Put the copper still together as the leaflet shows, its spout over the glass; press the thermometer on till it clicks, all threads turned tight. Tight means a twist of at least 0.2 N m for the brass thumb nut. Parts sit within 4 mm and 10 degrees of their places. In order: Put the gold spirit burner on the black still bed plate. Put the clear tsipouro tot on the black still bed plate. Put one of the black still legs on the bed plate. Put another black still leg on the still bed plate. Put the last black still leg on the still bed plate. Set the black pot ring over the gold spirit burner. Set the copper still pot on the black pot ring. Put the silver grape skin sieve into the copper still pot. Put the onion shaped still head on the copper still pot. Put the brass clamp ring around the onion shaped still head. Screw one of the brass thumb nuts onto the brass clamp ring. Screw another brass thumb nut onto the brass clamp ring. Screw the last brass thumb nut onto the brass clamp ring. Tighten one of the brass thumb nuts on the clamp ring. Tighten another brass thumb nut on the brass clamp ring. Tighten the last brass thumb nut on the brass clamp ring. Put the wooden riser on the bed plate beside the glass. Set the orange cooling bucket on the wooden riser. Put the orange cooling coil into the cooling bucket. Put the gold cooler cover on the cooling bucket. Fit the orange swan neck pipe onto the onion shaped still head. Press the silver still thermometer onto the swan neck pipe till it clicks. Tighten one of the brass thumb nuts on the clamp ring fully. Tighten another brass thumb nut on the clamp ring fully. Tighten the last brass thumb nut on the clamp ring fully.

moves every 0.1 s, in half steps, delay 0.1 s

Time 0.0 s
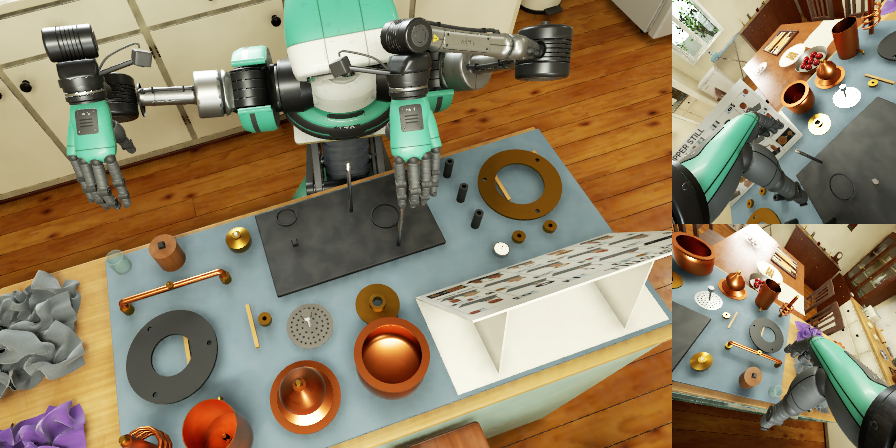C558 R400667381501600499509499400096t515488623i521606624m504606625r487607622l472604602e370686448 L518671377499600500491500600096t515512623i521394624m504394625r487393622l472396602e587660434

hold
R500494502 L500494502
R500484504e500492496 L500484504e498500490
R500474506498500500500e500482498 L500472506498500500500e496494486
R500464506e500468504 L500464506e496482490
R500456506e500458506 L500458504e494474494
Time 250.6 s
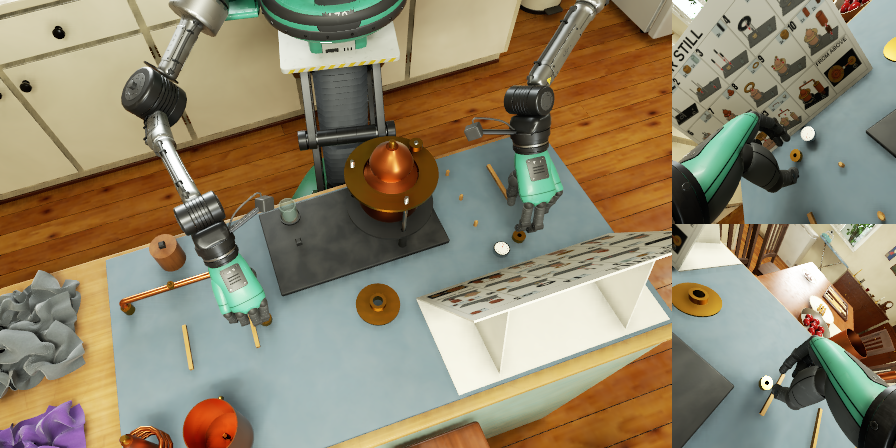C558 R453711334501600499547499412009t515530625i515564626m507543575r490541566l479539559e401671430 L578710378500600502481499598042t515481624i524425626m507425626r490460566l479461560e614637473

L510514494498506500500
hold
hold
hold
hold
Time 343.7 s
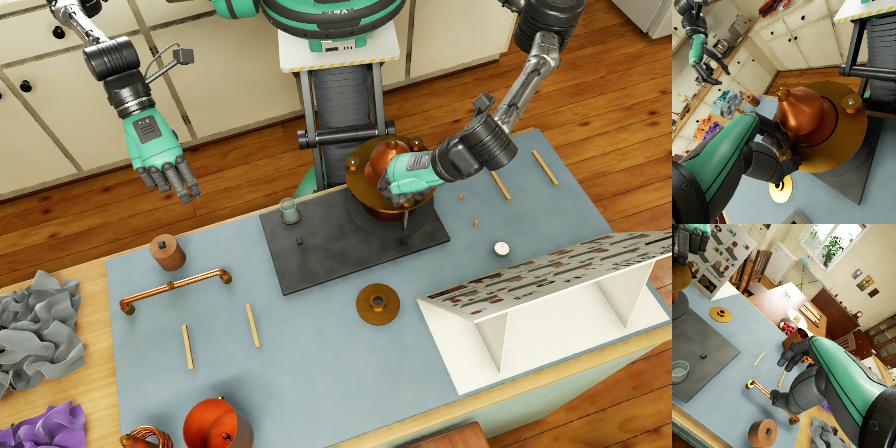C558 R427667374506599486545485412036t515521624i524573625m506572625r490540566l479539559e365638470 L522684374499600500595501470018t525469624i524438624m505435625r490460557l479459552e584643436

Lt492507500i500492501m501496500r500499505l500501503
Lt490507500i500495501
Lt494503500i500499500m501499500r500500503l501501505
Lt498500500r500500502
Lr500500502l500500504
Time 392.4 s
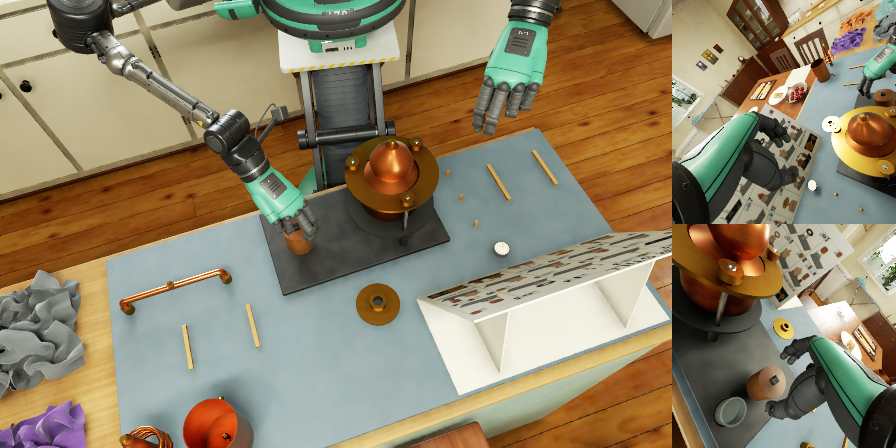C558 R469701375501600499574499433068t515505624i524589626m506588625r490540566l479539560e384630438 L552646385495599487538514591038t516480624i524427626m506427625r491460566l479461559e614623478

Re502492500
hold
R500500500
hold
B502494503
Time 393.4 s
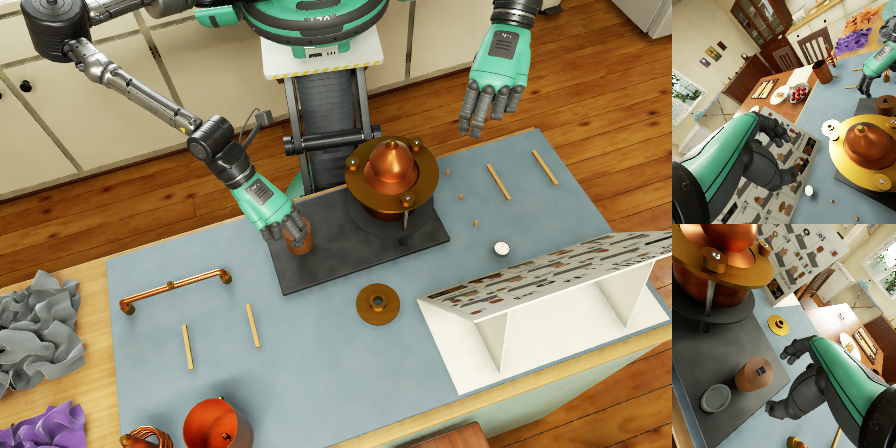C558 R462700370500600499577499436068t515505624i524589626m506588625r490540566l479539560e375628431 L544646383495599487534514593038t516480624i524427626m506427625r491460566l479461559e604623479

B516441528
B517439529
B517440529
B516443527
B514447525
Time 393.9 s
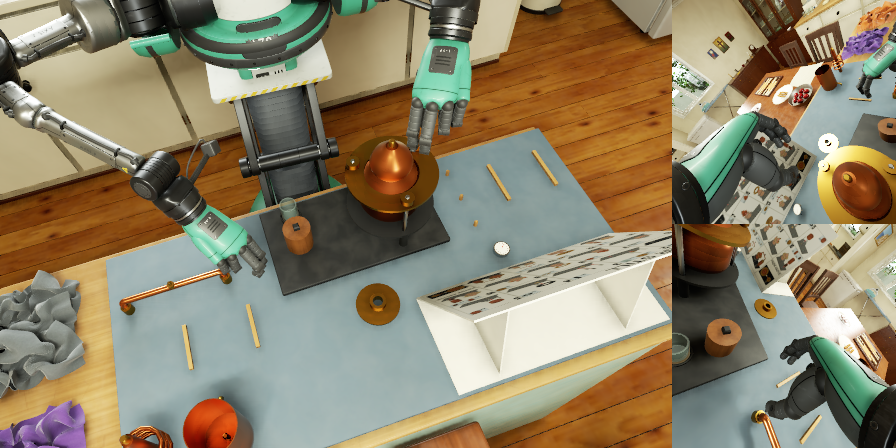C558 R444700354501600499583499445068t515505624i524589626m506588625r490540566l479539560e352628406 L524646376497599486524514596038t516480624i524427626m506427625r491460566l479461559e574623478

B512455521
B509464517
B506475512
B503487506
hold
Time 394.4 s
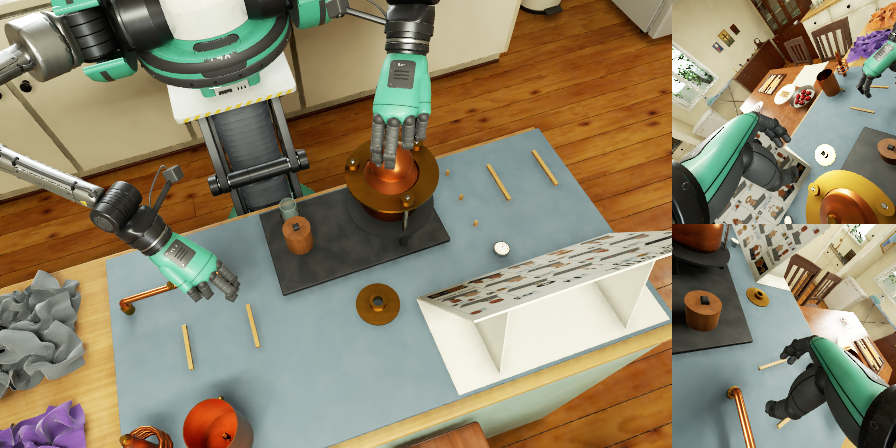C558 R433700343501600500587499450068t515505624i524589626m506588625r490540566l479539560e338628388 L512646371498599486518514597038t516480624i524427626m506427625r491460566l479461559e554623476

hold
hold
hold
hold
R496486498
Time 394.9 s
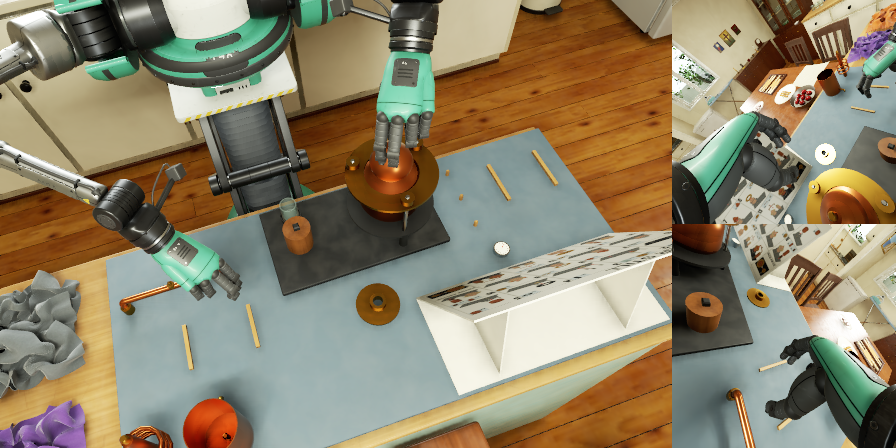C558 R434700344501600499587499450068t515505624i524589626m506588625r490540566l479539560e337628387 L513646372497599486518514597038t516480624i524427626m506427625r491460566l479461559e553623476

R500468500
R502448502
R502436502
R500446502
R500462500
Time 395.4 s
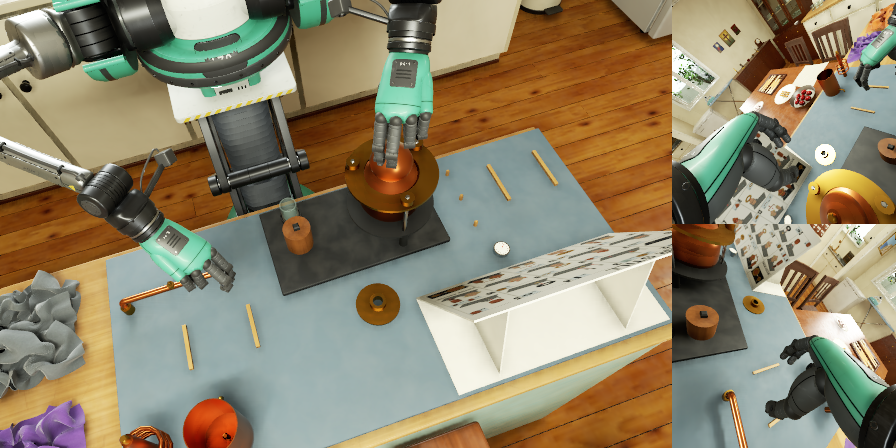C558 R434688344501600499587498450068t515505624i524588626m506588625r490540566l479539560e336626389 L513646371497599486518514597038t516480624i524427626m506427625r491460566l479461559e553623476

R500480498
hold
R500500500
hold
R500502502 L500500500
R500512500e496534496 L500510500e506530492
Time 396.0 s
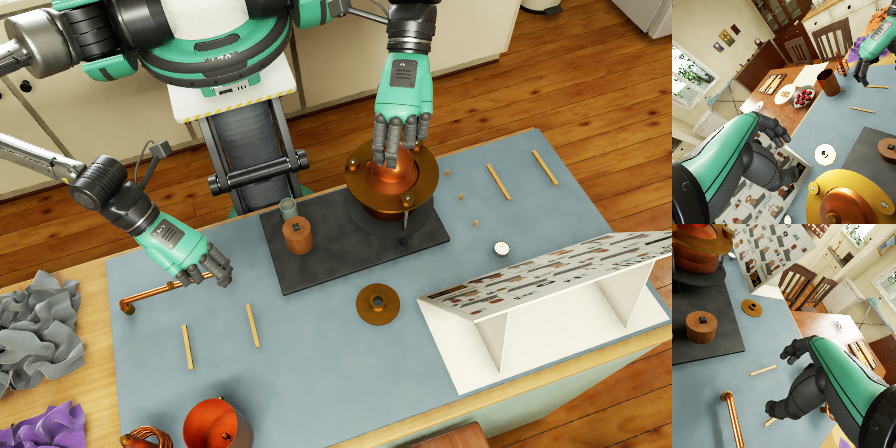C558 R434685344501600499587499450068t515505624i524588626m506588625r490540566l479539560e335625390 L513646371497599486518514597038t516480624i524427626m506427625r491460566l479461559e553623476

R500528500e490580490 L500528498e510566480
R500544498e490606488 L502546496502500500500e510584476
R500552496502500500500e494610488 L502554496e508588478
R500554498e496606490 L502554498e508588480
R500544500e498592492 L500544502e506576482
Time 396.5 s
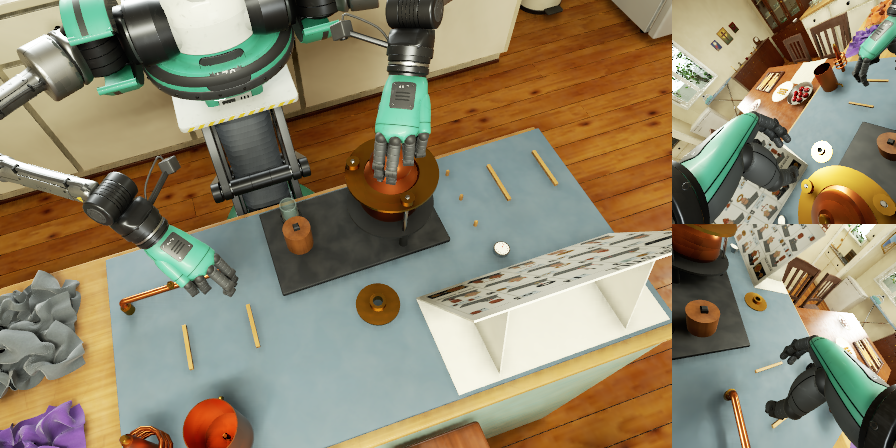C558 R434696344501600500587499450068t515505624i524588626m506588625r490540566l479539560e334645387 L513657371497599487518513597038t516480624i524427626m506427625r491460566l479461559e555640472

R500534502498500500500e500578492 L500534504e504566484
R500532504e502580492 L498532504e504568480
R502526502e504582492 L498526502e505570474
Re506566492 Le501554474
R500500500 L500500502
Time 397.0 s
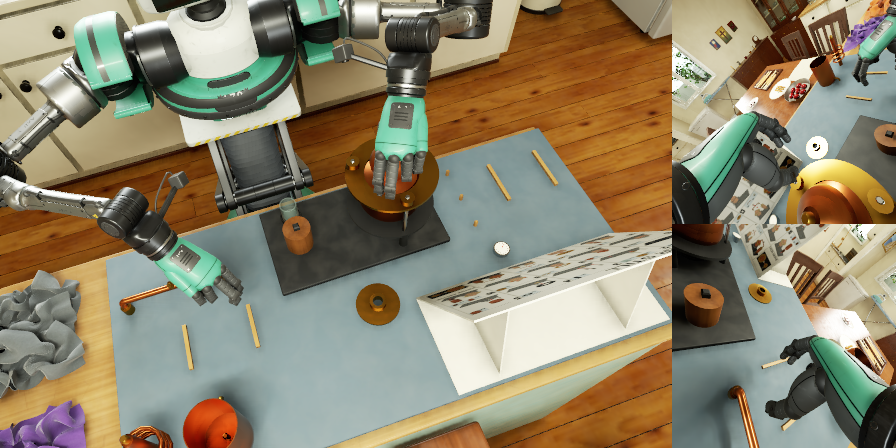C558 R434705344501600500587499450068t515505624i524588626m506588625r490540566l479539560e334669385 L513666371497599487518514597038t516480624i524427626m506427625r491460566l479461559e557660466

R498496502498500500500
hold
hold
L500502498500500500500
Rt500499500i500501500
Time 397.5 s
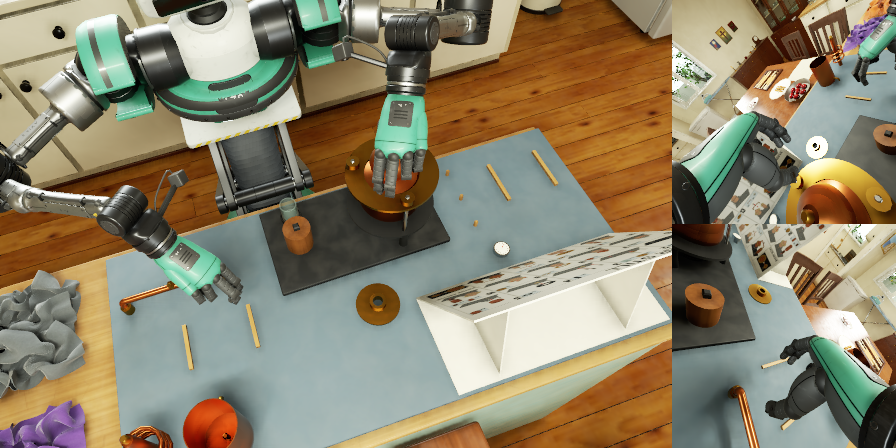C558 R434704344501600499587498450068t515505624i524588626m506588625r490540566l479539560e334673385 L513666372497599486518514597038t516480624i524427626m506427625r491460566l479461559e557663465

Rt500495500i499506500m500504500r500498506l500499502
Rt500488500i498511500m499510500r498505532l501499518
Rt500485499i497513499m498515500r496533553l498515541
Rt500488498i498510499m498514500r493561547l493549544
Ri499506499r498561523l492562524
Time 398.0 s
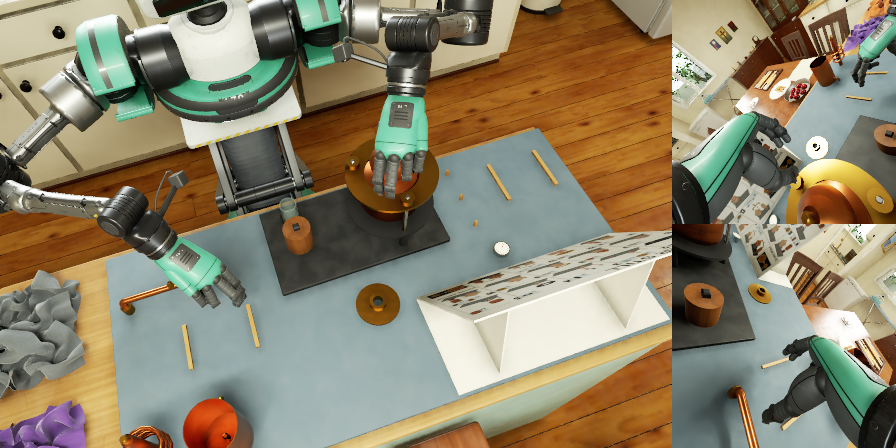C558 R434705344501600499587499450094t515492624i522601625m505600626r486555611l479543592e334673385 L513666371497599486518514597038t516480624i524427626m506427625r491460566l479461559e557663465

Rr501532503l494547503
Rr503515498l499523493
Rl500509496
hold
Rl500502499
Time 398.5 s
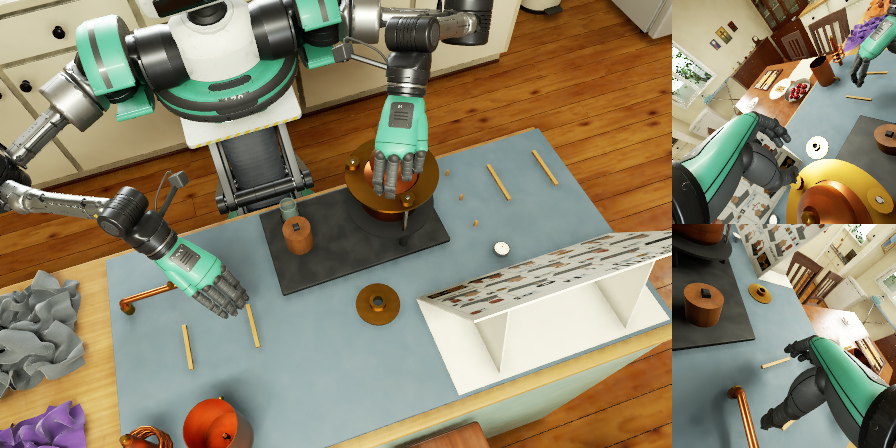C558 R434705344501600499587499450096t515488623i521606624m504606625r488607622l472604602e334673385 L513666371497599486518514597038t516480624i524427626m506427625r491460566l479461559e557663465

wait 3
R502494490500504500500 L500490500
R504488476500508500500 L498476500
R507478456500514500500 L498456500
R509468436500522500500 L496442498
R512460420500528500500 L496434498
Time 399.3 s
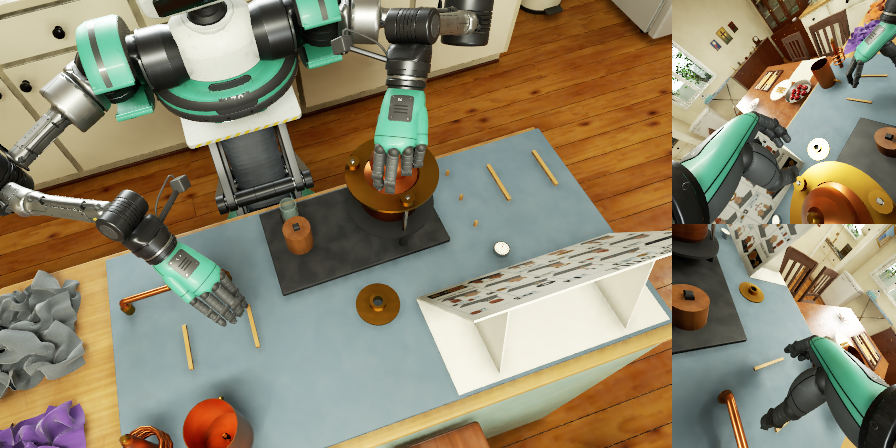C558 R435702339501600499584499445096t515488623i521606624m504606625r488607622l472604602e337672383 L512661371497599486518514597038t516480624i524427626m506427625r491460566l479461559e556661462

R512458412500530500500 L496436498
R512456412500530500500 L498452500
R514456410498532500500 L498470500
R514462408498532500500 L500484500
R514470408498532500500 L500494500
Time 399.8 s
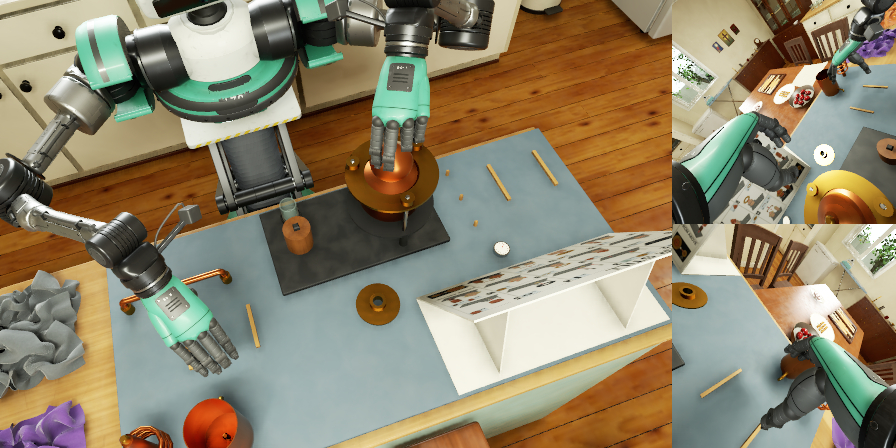C558 R438691315501600500565500424096t515488623i521606624m504606625r488607622l472604602e351668374 L512647371497599487518514597038t516480624i524427626m506427625r491460566l479461559e554657454

R514482404498532500500
R514490402498530500500
R514496410498528502500
R514498420498526502500
R509500442496520500500
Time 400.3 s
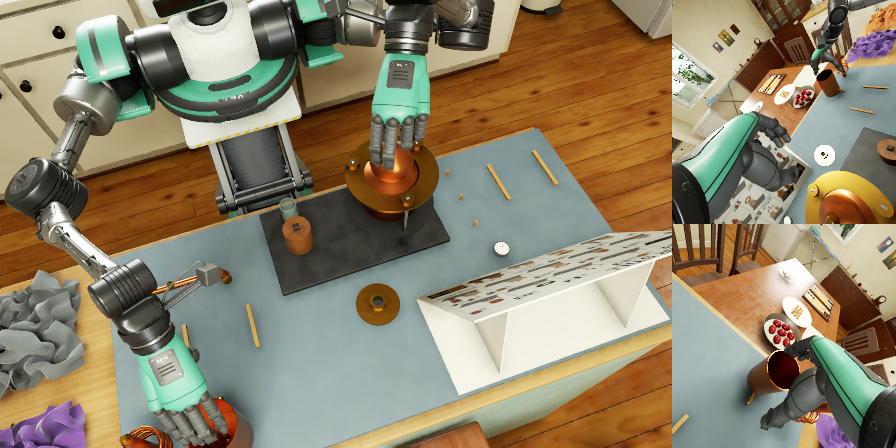C558 R442687290501600501541501409096t515488623i521606624m504606625r488607622l472604602e373663369 L512646371498599486518514597038t516480624i524427626m506427625r491460566l479461559e554656454

R505500464496512500500
R500500482
hold
hold
hold
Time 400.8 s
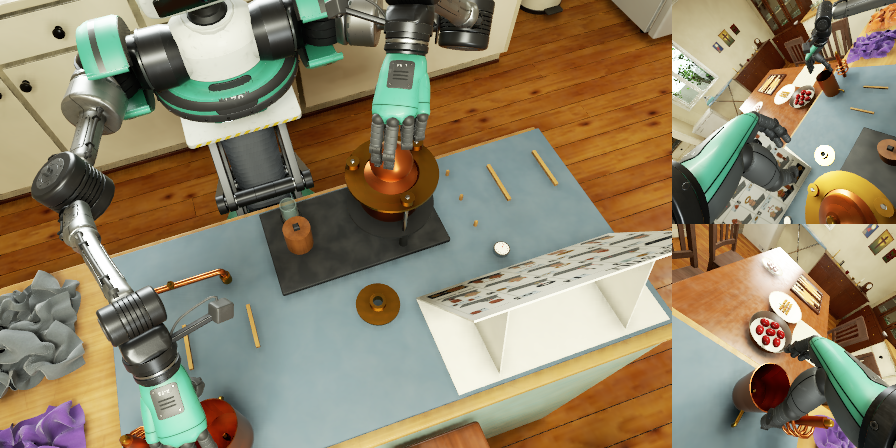C558 R443687281501600500532500405096t515488623i521606624m504606625r488607622l472604602e384660369 L512646371497599486518514597038t516480624i524427626m506427625r491460566l479461559e554656454

hold
hold
hold
R502498502 L502498502
hold
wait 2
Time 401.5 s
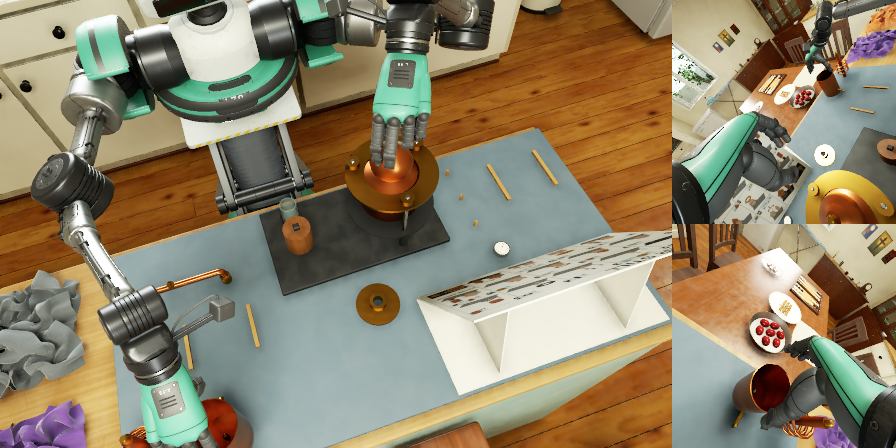C558 R443687281501600500532500405096t515488623i521606624m504606625r488607622l472604602e383660369 L512646371497599486518514597038t516480624i524427626m506427625r491460566l479461559e554656454

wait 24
R498508502
R496520502e486504500
R496536502
R496544504500502500500
R496548504
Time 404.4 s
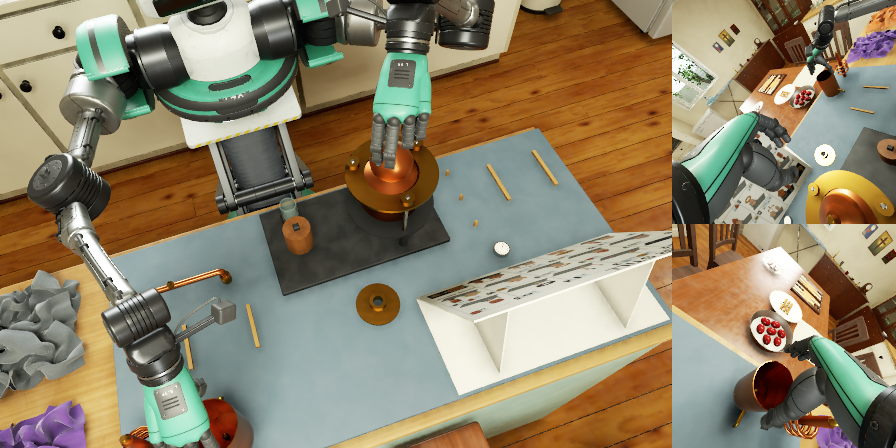C558 R443691282501600500532500405096t515488623i521606624m504606625r488607622l472604602e381661369 L512646371497599486518514597038t516480624i524427626m506427625r491460566l479461559e554656454

R498540502 L500500500
R500528500
R500512500
R500504500
hold
